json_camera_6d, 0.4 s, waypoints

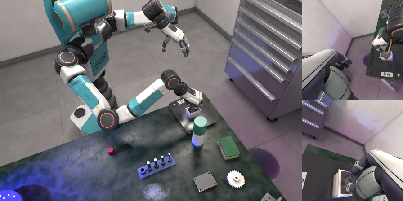R 206 26 1034, 9 64 76, 99 2 -14, 7, tips 15 37 121, 23 61 122, 6 58 122, -8 28 65, -17 31 57. L 114 -233 1013, 9 64 76, -91 -26 33, 93, tips 15 10 122, 21 -103 119, 4 -105 123, -13 -106 119, -28 -102 98. Camera 1660, -9 -64 -76
{"right": {"position": [0.206, 0.026, 1.034], "rotation": [0.105, -0.766, 0.634, 0.990, 0.021, -0.138], "gripper": 0.007, "thumb": [0.015, 0.037, 0.121], "index": [0.023, 0.061, 0.122], "middle": [0.006, 0.058, 0.122], "ring": [-0.008, 0.028, 0.065], "little": [-0.017, 0.031, 0.057]}, "left": {"position": [0.114, -0.233, 1.013], "rotation": [-0.404, 0.722, -0.562, -0.910, -0.256, 0.326], "gripper": 0.093, "thumb": [0.015, 0.010, 0.122], "index": [0.021, -0.103, 0.119], "middle": [0.004, -0.105, 0.123], "ring": [-0.013, -0.106, 0.119], "little": [-0.028, -0.102, 0.098]}}

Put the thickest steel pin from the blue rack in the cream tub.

{"right": {"position": [0.206, 0.027, 1.037], "rotation": [0.103, -0.766, 0.635, 0.990, 0.020, -0.136], "gripper": 0.000, "thumb": [0.015, 0.050, 0.116], "index": [0.022, 0.054, 0.120], "middle": [0.006, 0.050, 0.119], "ring": [-0.008, 0.028, 0.063], "little": [-0.017, 0.031, 0.057]}, "left": {"position": [0.114, -0.233, 1.013], "rotation": [-0.403, 0.722, -0.562, -0.911, -0.255, 0.325], "gripper": 0.093, "thumb": [0.015, 0.010, 0.122], "index": [0.021, -0.103, 0.119], "middle": [0.004, -0.105, 0.123], "ring": [-0.013, -0.106, 0.119], "little": [-0.028, -0.102, 0.098]}}
